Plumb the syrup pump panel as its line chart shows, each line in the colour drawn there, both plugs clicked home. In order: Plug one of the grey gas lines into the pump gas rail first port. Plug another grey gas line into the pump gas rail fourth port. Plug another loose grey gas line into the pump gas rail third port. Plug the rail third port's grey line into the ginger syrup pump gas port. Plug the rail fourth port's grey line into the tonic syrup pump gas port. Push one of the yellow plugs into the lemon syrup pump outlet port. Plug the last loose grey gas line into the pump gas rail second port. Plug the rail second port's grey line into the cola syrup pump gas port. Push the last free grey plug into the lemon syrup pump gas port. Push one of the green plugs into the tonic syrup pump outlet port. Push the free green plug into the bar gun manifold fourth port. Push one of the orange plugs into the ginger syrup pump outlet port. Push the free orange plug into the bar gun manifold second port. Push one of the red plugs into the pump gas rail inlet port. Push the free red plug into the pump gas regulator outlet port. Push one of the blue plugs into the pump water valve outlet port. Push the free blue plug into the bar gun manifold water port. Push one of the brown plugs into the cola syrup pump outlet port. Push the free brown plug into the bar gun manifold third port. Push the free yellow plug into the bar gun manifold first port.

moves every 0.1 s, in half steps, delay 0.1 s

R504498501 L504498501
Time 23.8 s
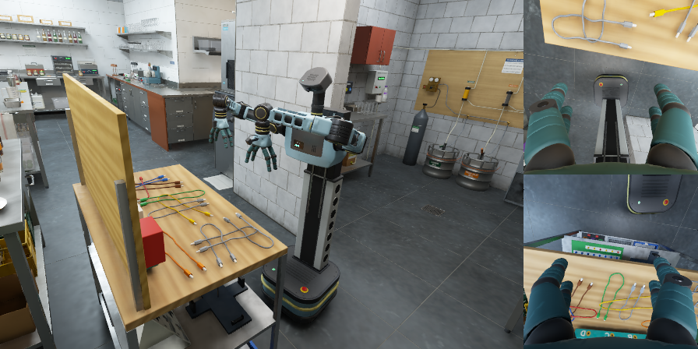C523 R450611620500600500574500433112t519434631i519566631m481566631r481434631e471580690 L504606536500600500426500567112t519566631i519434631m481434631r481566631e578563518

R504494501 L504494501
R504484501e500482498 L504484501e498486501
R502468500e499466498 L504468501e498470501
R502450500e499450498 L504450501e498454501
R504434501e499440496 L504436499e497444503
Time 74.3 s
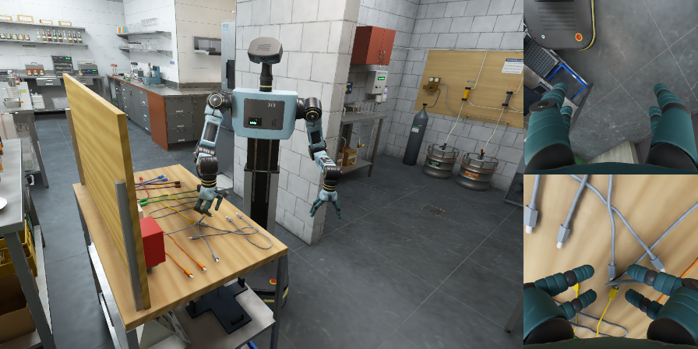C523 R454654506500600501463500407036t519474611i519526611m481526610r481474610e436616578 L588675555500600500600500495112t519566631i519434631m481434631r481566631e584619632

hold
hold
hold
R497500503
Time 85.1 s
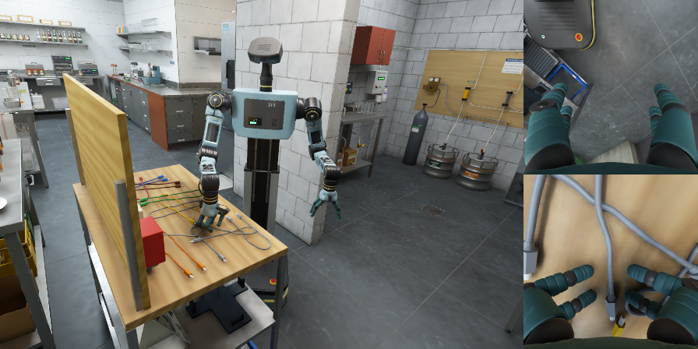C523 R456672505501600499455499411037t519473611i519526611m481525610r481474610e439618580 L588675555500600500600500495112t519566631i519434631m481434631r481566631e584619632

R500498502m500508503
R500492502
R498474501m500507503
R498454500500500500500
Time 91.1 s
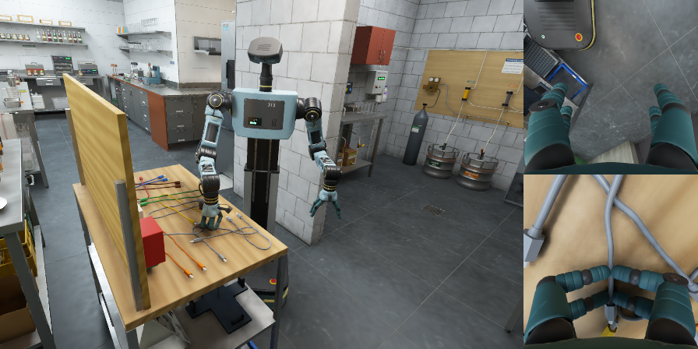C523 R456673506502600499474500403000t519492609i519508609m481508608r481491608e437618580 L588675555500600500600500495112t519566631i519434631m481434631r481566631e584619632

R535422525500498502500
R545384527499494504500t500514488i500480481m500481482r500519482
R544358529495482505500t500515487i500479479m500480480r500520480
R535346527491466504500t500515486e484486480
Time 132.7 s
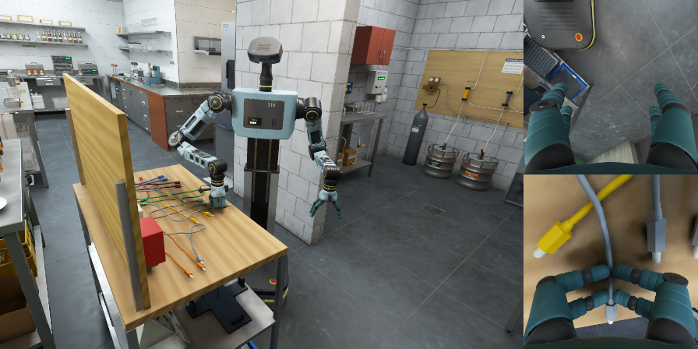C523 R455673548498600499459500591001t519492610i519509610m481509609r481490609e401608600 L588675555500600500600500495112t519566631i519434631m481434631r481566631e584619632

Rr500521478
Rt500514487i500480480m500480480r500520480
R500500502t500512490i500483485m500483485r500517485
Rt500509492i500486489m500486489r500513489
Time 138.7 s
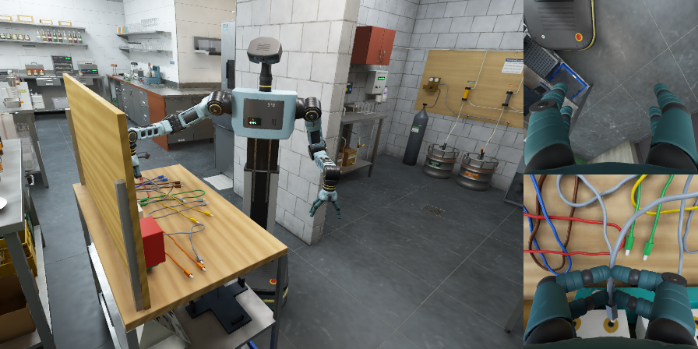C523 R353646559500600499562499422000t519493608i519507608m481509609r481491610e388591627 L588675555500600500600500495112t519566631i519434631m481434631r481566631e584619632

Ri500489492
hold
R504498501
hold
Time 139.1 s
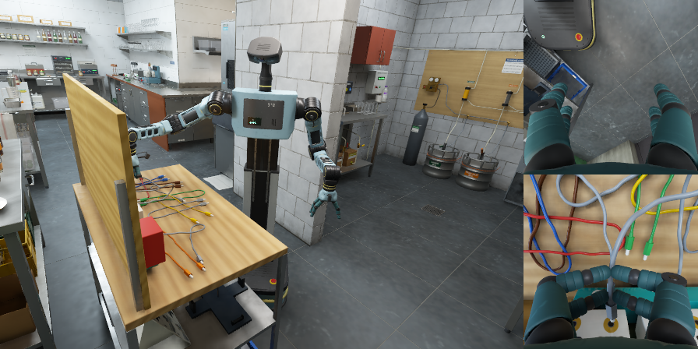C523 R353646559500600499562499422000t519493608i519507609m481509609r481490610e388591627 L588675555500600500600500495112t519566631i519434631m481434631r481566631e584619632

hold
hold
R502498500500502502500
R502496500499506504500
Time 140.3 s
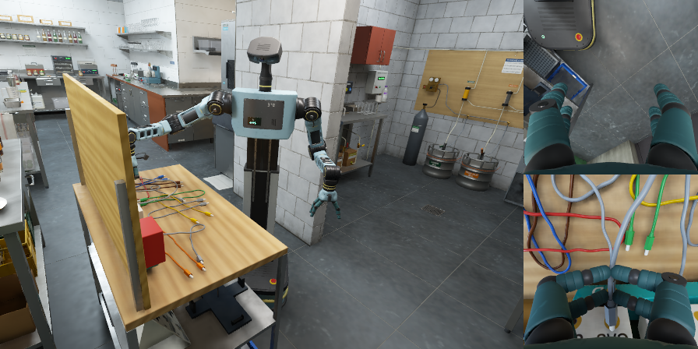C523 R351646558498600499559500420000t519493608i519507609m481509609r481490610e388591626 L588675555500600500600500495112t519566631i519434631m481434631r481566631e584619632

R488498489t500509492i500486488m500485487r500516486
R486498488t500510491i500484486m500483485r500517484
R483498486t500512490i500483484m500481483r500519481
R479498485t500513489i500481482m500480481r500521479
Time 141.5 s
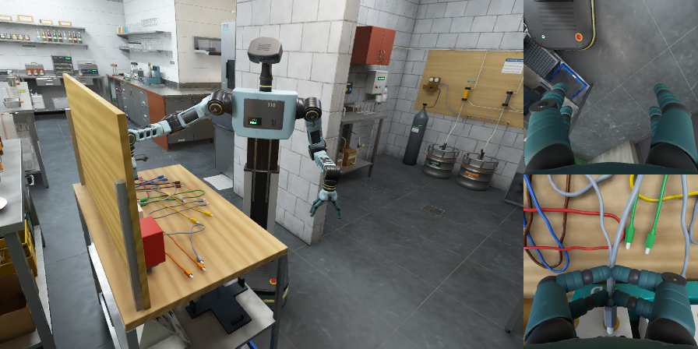C523 R350648557498600499559500420000t519493608i519507608m481509609r481491610e387591624 L588675555500600500600500495112t519566631i519434631m481434631r481566631e584619631

R500496500
R505498503
R505500505
hold
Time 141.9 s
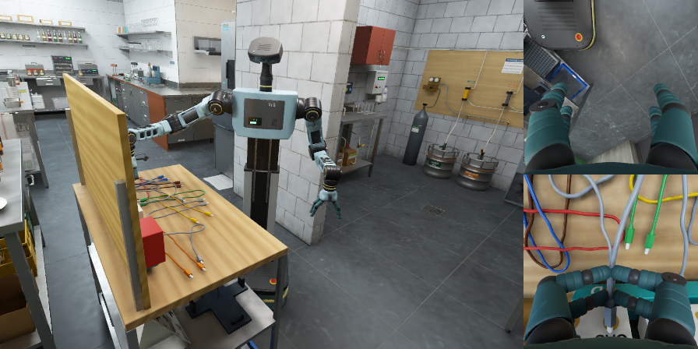C523 R351647557498600498559500420000t519493608i519507608m481509609r481491610e388591625 L588675555500600500600500495112t519566631i519434631m481434631r481566631e584619632

R503498503
hold
hold
hold
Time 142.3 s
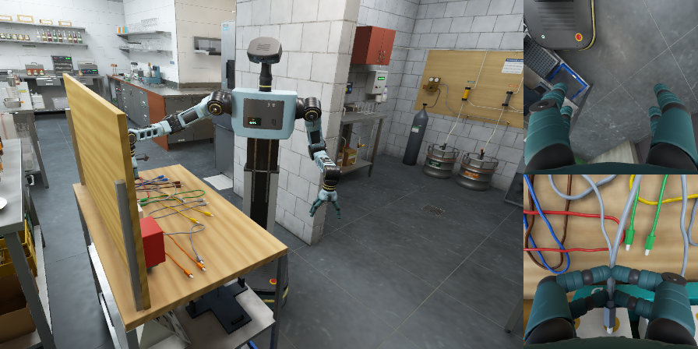C523 R351647557498600499559500420000t519493608i519507608m481509609r481491610e388591626 L588675555500600500600500495112t519566631i519434631m481434631r481566631e584619631

R514494512500500498500
R524490520
R523490522
hold
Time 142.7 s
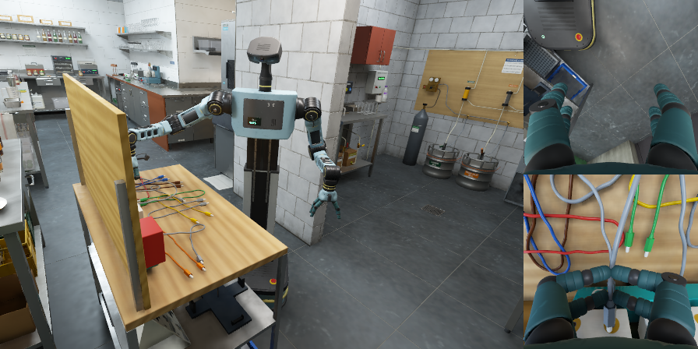C523 R352647558499600499559500420000t519493608i519507608m481509609r481491610e389592627 L587675555500600500600500495112t519566631i519434631m481434631r481566631e584619632

R507496506
hold
hold
hold
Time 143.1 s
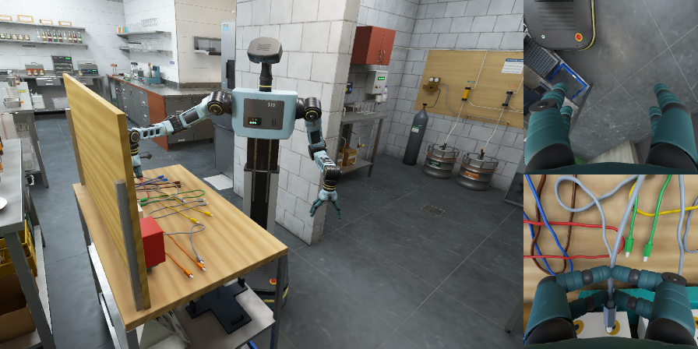C523 R354646560499600499559500420000t519493608i519507608m481509609r481491610e389592629 L588675555500600500600500495112t519566631i519434631m481434631r481566631e584619632

hold
hold
hold
hold
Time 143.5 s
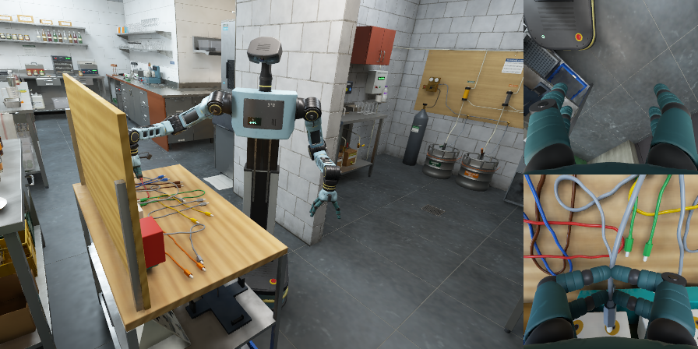C523 R354646560499600499559500420000t519493608i519507608m481509609r481491610e389592629 L588675555500600500600500495112t519566631i519434631m481434631r481566631e584619632

hold
hold
hold
hold
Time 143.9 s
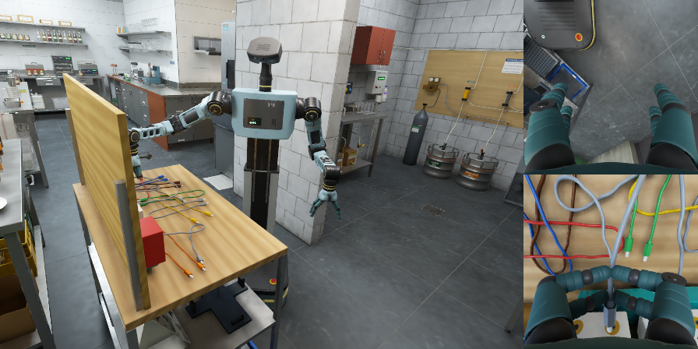C523 R354646560499600499559500420000t519493608i519507608m481509609r481491610e389592629 L588675555500600500600500495112t519566631i519434631m481434631r481566631e584619632

hold
hold
hold
hold
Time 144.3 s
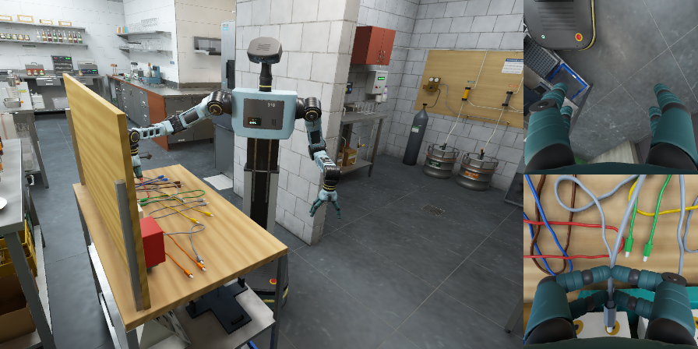C523 R354646560499600499559500420000t519493608i519507608m481509609r481491610e389592629 L588675555500600500600500495112t519566631i519434631m481434631r481566631e584619632

hold
hold
hold
hold
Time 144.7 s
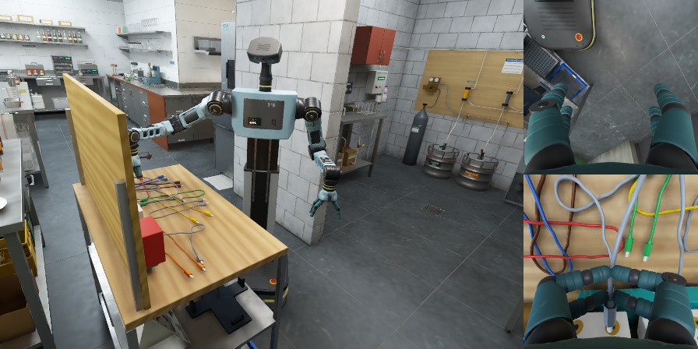C523 R354646560499600499559500420000t519493608i519507608m481509609r481491610e389592629 L588675555500600500600500495112t519566631i519434631m481434631r481566631e584619632

hold
hold
hold
hold
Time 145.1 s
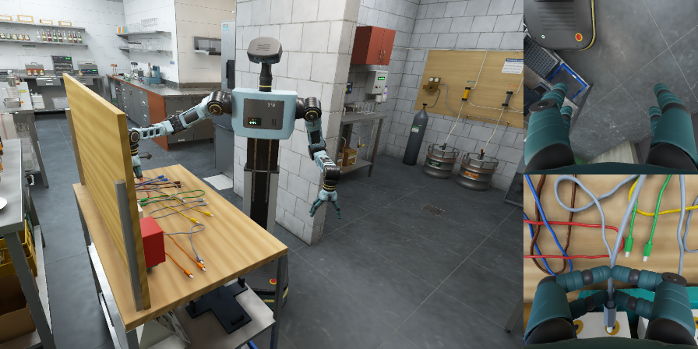C523 R354646560499600499559500420000t519493608i519507608m481509609r481491610e389592629 L588675555500600500600500495112t519566631i519434631m481434631r481566631e584619632

hold
hold
hold
hold
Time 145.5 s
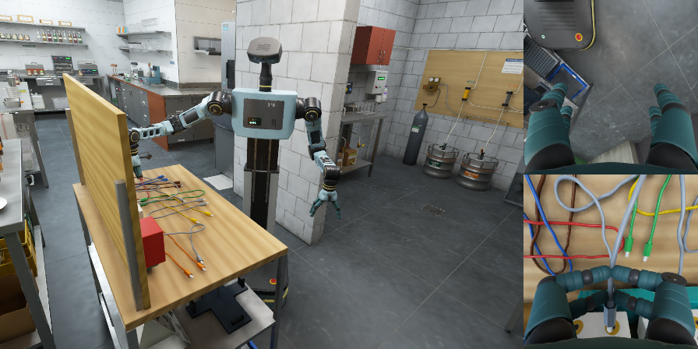C523 R354646560499600499559500420000t519493608i519507608m481509609r481491610e389592629 L588675555500600500600500495112t519566631i519434631m481434631r481566631e584619632

hold
hold
hold
hold
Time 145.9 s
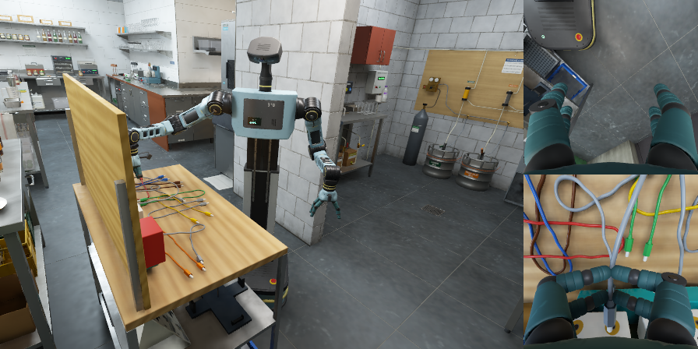C523 R354646560499600499559500420000t519493608i519507608m481509609r481491610e389592629 L588675555500600500600500495112t519566631i519434631m481434631r481566631e584619632

hold
hold
hold
hold
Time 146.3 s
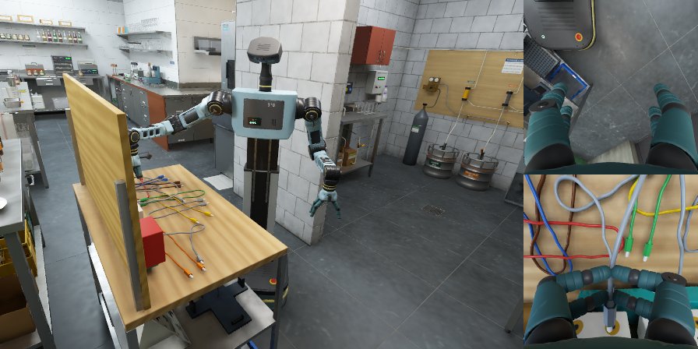C523 R354646560499600499559500420000t519493608i519507608m481509609r481491610e389592629 L588675555500600500600500495112t519566631i519434631m481434631r481566631e584619632

hold
hold
hold
hold
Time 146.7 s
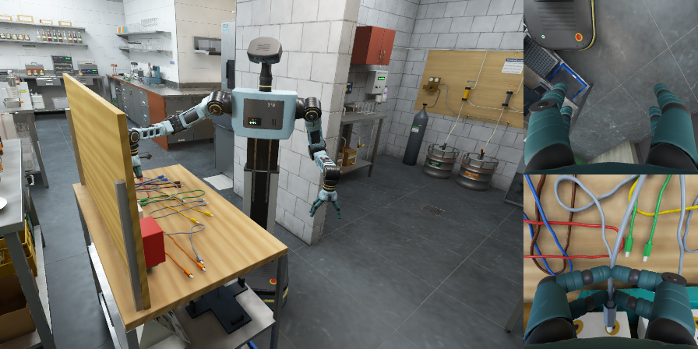C523 R354646560499600499559500420000t519493608i519507608m481509609r481491610e389592629 L588675555500600500600500495112t519566631i519434631m481434631r481566631e584619632

hold
hold
hold
hold
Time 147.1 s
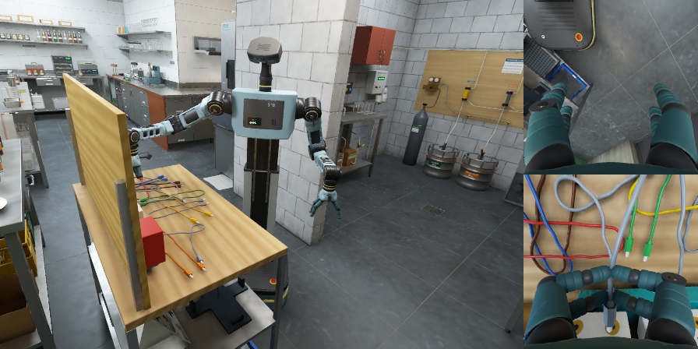C523 R354646560499600499559500420000t519493608i519507608m481509609r481491610e389592629 L588675555500600500600500495112t519566631i519434631m481434631r481566631e584619632

hold
hold
hold
hold
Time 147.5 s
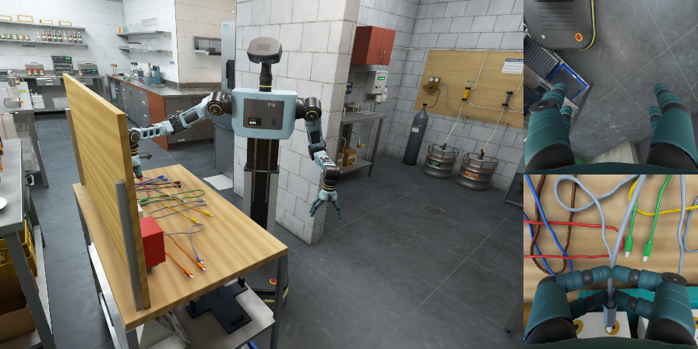C523 R354646560499600499559500420000t519493608i519507608m481509609r481491610e389592629 L588675555500600500600500495112t519566631i519434631m481434631r481566631e584619632

hold
hold
hold
hold
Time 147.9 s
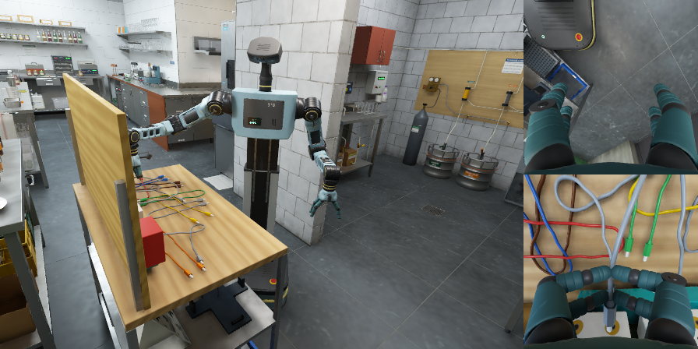C523 R354646560499600499559500420000t519493608i519507608m481509609r481491610e389592629 L588675555500600500600500495112t519566631i519434631m481434631r481566631e584619632

hold
hold
hold
hold
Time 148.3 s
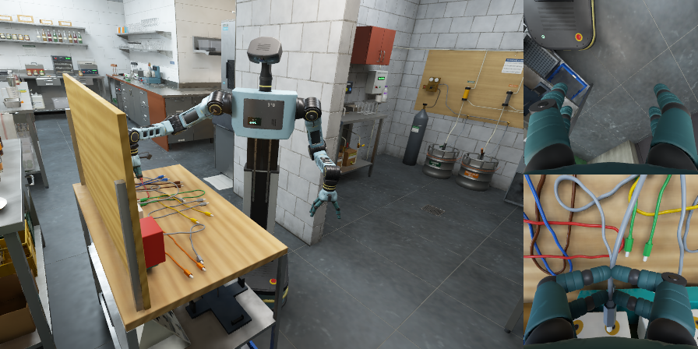C523 R354646560499600499559500420000t519494608i519507608m481509609r481491610e389592629 L588675555500600500600500495112t519566631i519434631m481434631r481566631e584619632

hold
hold
hold
hold
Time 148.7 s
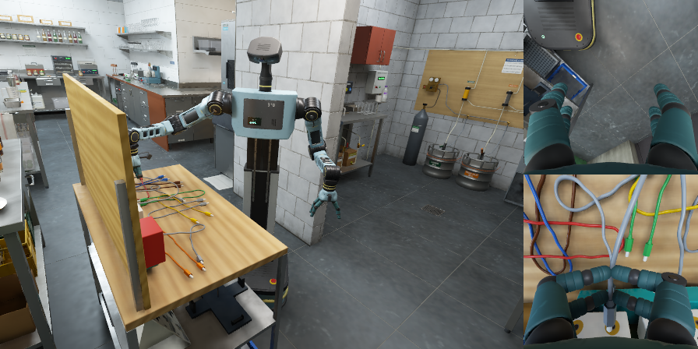C523 R354646560499600499559500420000t519494608i519507608m481509609r481491610e389592629 L588675555500600500600500495112t519566631i519434631m481434631r481566631e584619632

hold
hold
hold
hold
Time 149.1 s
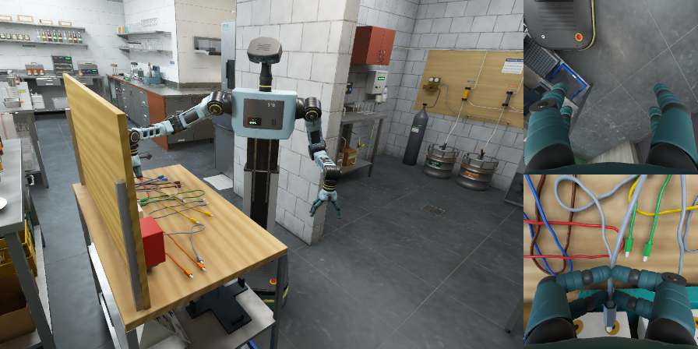C523 R354646560499600499559500420000t519494608i519507608m481509609r481491610e389592629 L588675555500600500600500495112t519566631i519434631m481434631r481566631e584619632

hold
hold
hold
hold
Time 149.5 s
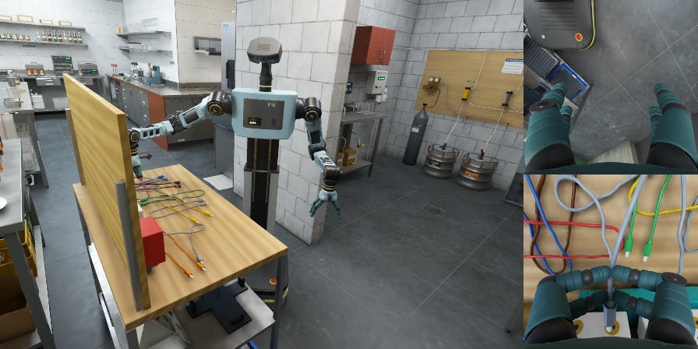C523 R354646560499600499559500420000t519494608i519507608m481509608r481491610e389592629 L588675555500600500600500495112t519566631i519434631m481434631r481566631e584619632

hold
hold
hold
hold
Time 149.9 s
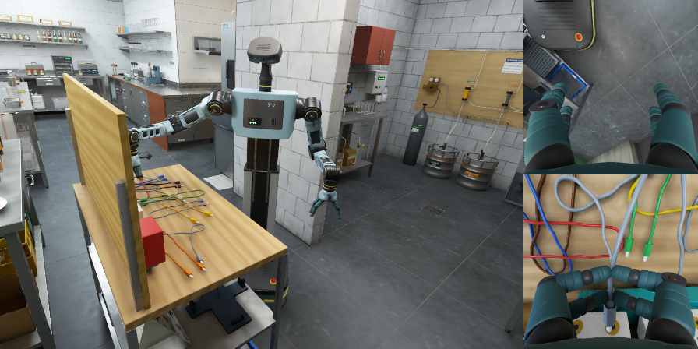C523 R354646560499600499559500420000t519494608i519507608m481509608r481491610e389592629 L588675555500600500600500495112t519566631i519434631m481434631r481566631e584619632

hold
hold
hold
hold
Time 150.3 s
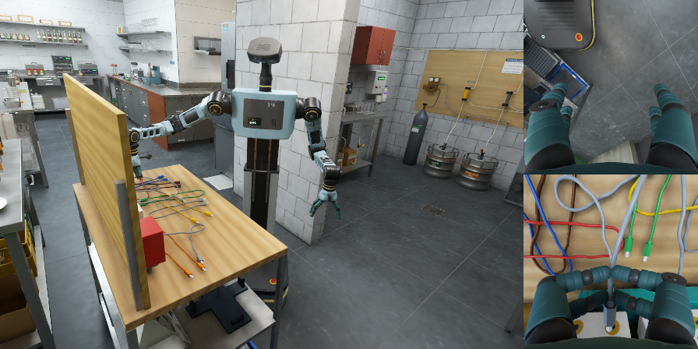C523 R354646560499600499559500420000t519494607i519507608m481509608r481491610e389592629 L588675555500600500600500495112t519566631i519434631m481434631r481566631e584619632

hold
hold
hold
hold
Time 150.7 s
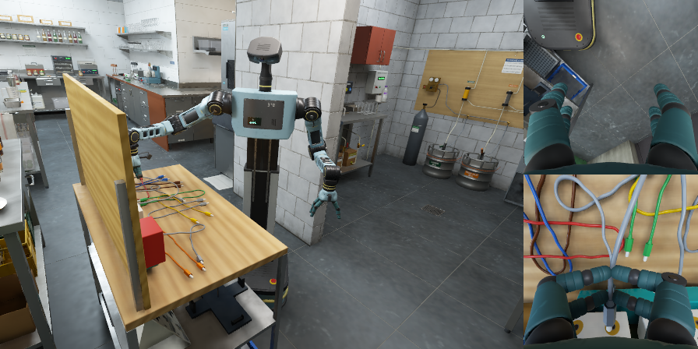C523 R354646560499600499559500420000t519494607i519507608m481509608r481491610e389592629 L588675555500600500600500495112t519566631i519434631m481434631r481566631e584619632

hold
hold
hold
Rt500512489i500481480m500480480r500521478
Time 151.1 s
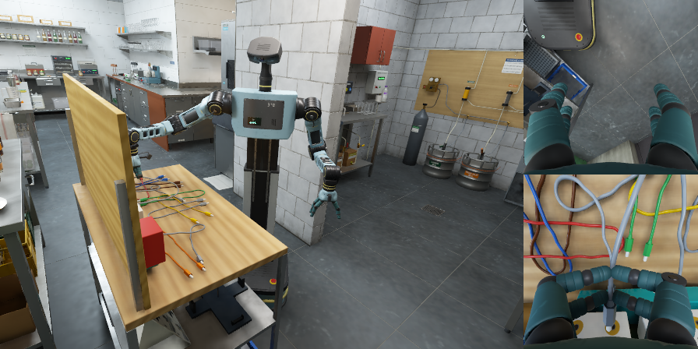C523 R354646560499600499559500420000t519494607i519507608m481509608r481491610e389592629 L588675555500600500600500495112t519566631i519434631m481434631r481566631e584619632

Rt500510492i500484485m500483485r500518483
Rt500508495i500487490m500486490r500515488
Rt500506496i500490492m500489492r500512490
hold
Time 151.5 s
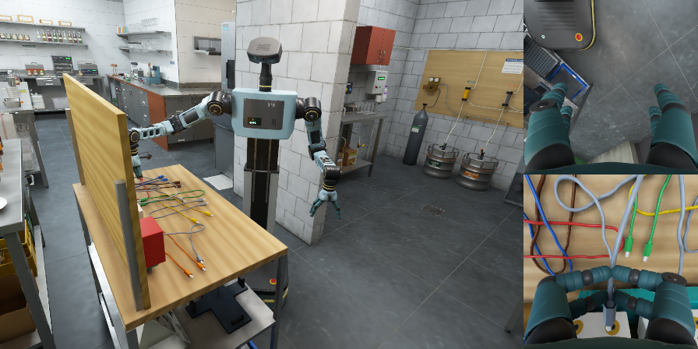C523 R354646560499600499559500420000t519494607i519507609m481509609r481491610e389592629 L588675555500600500600500495112t519566631i519434631m481434631r481566631e584619632

Ri500489491
hold
hold
hold
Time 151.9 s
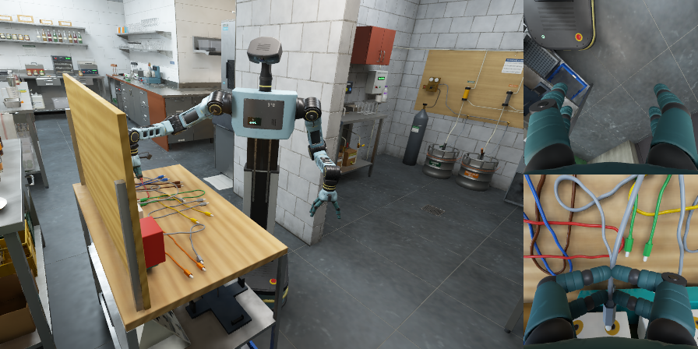C523 R354646560499600499559500420000t519494608i519508609m481509609r481490610e389592629 L588675555500600500600500495112t519566631i519434631m481434631r481566631e584619632

hold
hold
hold
hold
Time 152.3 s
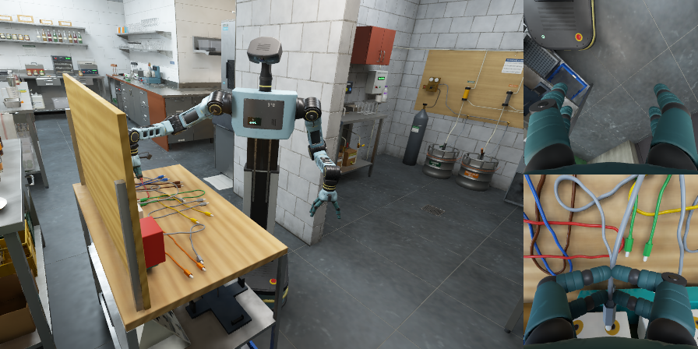C523 R354646560499600499559500420000t519494608i519508609m481509609r481490610e389592629 L588675555500600500600500495112t519566631i519434631m481434631r481566631e584619632

hold
hold
hold
hold
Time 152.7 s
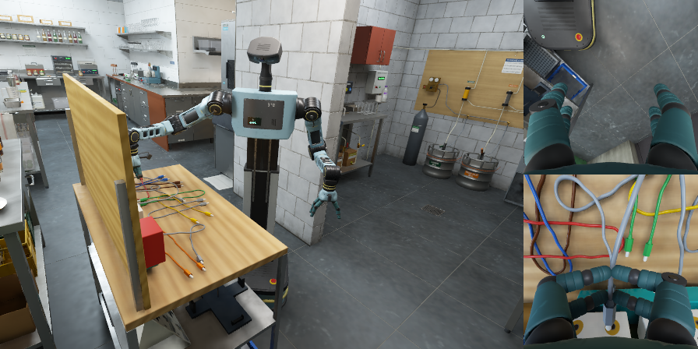C523 R354646560499600499559500420000t519494608i519508609m481509609r481490610e389592629 L588675555500600500600500495112t519566631i519434631m481434631r481566631e584619632

hold
R498502500500496498500
R495504497503492495500
R493506494506488493500
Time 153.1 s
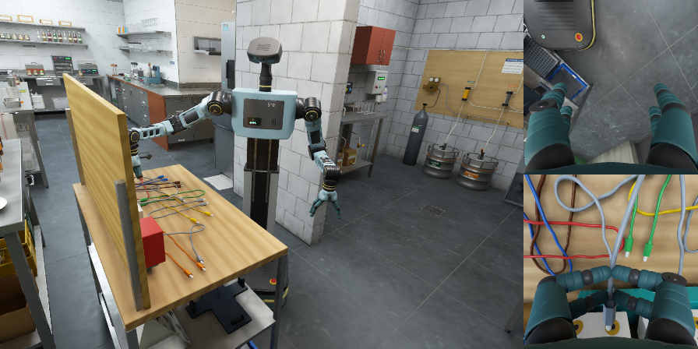C523 R354646560499600499559500420000t519494608i519508609m481509609r481490610e389592629 L588675555500600500600500495112t519566631i519434631m481434631r481566631e584619632

R491506494506488493500
R491504494503490495500t500507495i500488490m500487490r500514488
R489500493
R489500493
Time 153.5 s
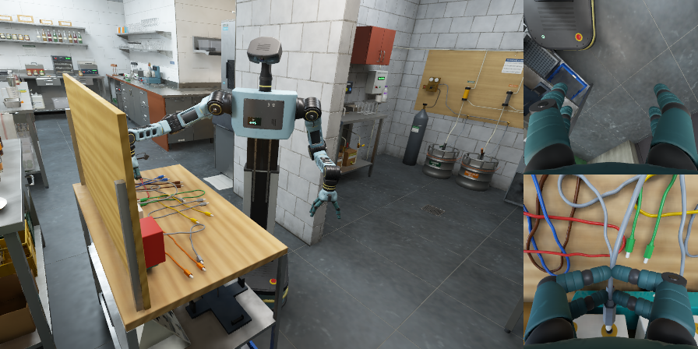C523 R353648559503600502565499424000t519494608i519508609m481509609r481490610e387590625 L587675555500600500600500495112t519566631i519434631m481434631r481566631e584619632

R491502494
R491502494
R493498494
R493494494
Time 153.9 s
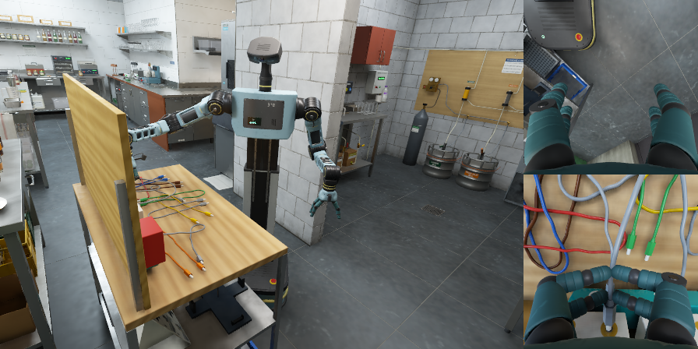C523 R351648558504600502566499425000t519494608i519508609m481509609r481490610e386590623 L588675555500600500600500495112t519566631i519434631m481434631r481566631e584619632

R493490494
R493492494t500509493i500486487m500485487r500516485
R502502500t500510492i500484485m500483485r500518483
hold
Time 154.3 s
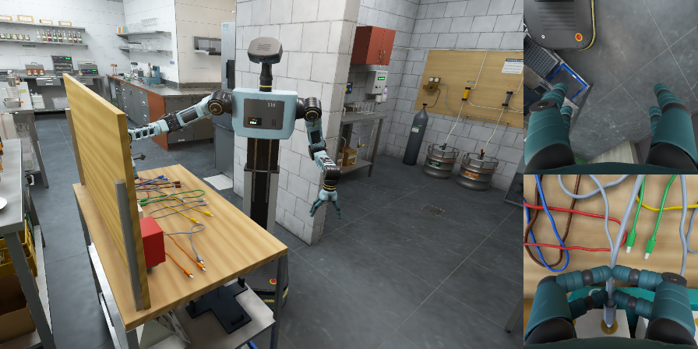C523 R350647557504600502566499424000t519494607i519508609m481509609r481490610e386589622 L588675555500600500600500495112t519566631i519434631m481434631r481566631e584619632

Ri500483485
hold
Rm500483485
hold
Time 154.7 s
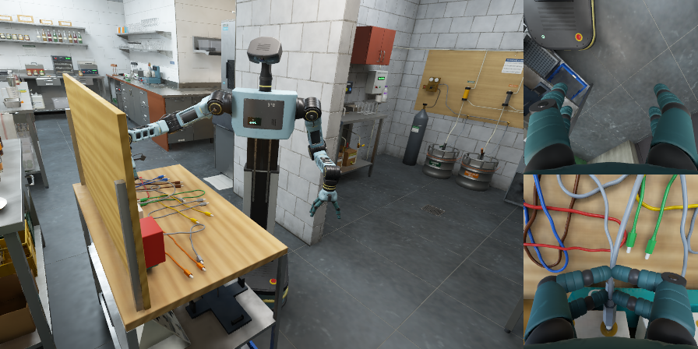C523 R350648557504600502566499424000t519494607i519507609m481509609r481490610e386589622 L588675555500600500600500495112t519566631i519434631m481434631r481566631e584619632

R500496500t500512490i500482482m500481482r500520480
R498492500
R496488499500500502500i500481480m500480480r500521478
R493490496t500513488i500480478m500479478r500522476
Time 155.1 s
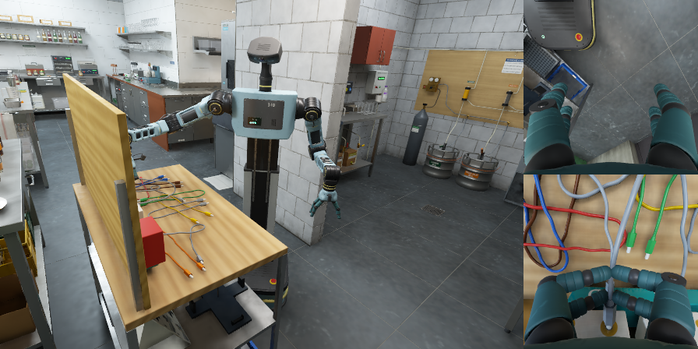C523 R350648557504600502566499424000t519494607i519507609m481509609r481490610e386589622 L588675555500600500600500495112t519566631i519434631m481434631r481566631e584619632

R490492491
R486496488m500479479
R486498488i500480479
R486498488
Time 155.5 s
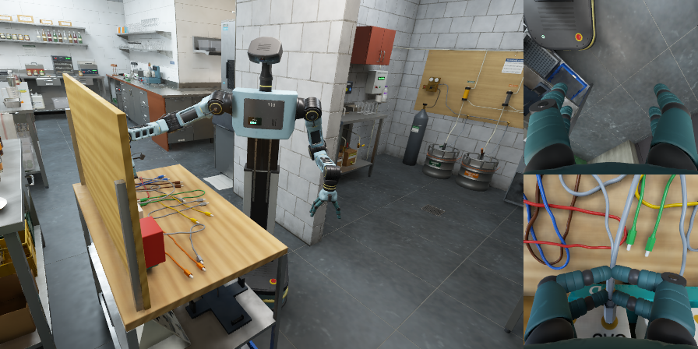C523 R349647556503600502566499424000t519494607i519507609m481508608r481491610e386589621 L588675555500600500600500495112t519566631i519434631m481434631r481566631e584619632

R484498488
R481498485
R478500482
R478500482
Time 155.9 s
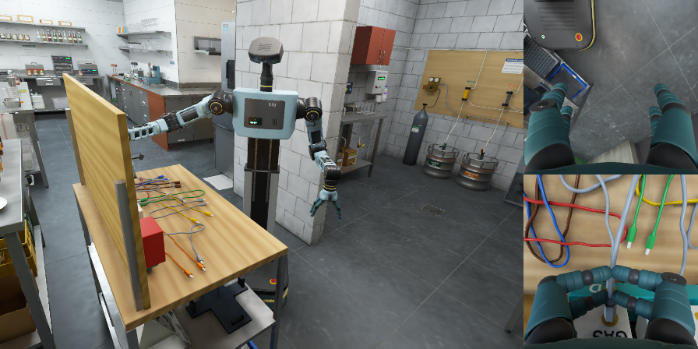C523 R348647556503600502566499425000t519494607i519507609m481508608r481490610e385588619 L588675556500600500600500495112t519566631i519434631m481434631r481566631e584619632

R477498484t500513489
R497504497
hold
R497504497
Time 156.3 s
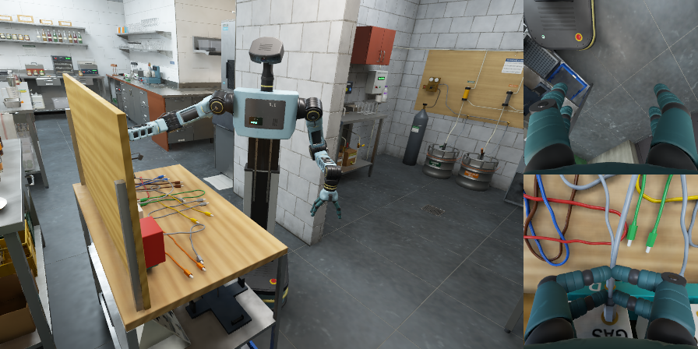C523 R348647555502600502566500424000t519494607i519507609m481509609r481490610e385588618 L589675556500600500600500495112t519566631i519434631m481434631r481566631e584619632

hold
Rr500522477
hold
R502502500
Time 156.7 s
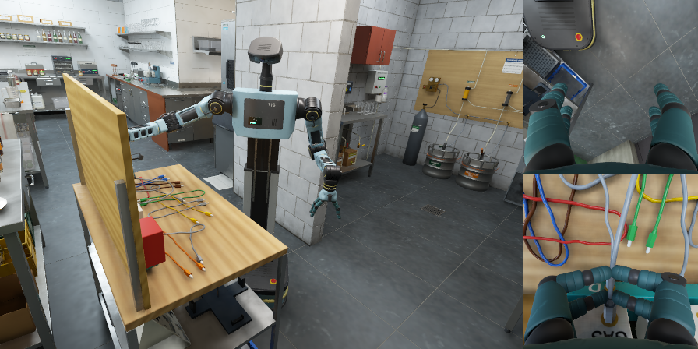C523 R348647555502600501566500425000t519494607i519507609m481508608r481491610e385588619 L588675556500600500600500495112t519566631i519434631m481434631r481566631e584619631

R507500506
R507500506
R507500506502500499500
hold
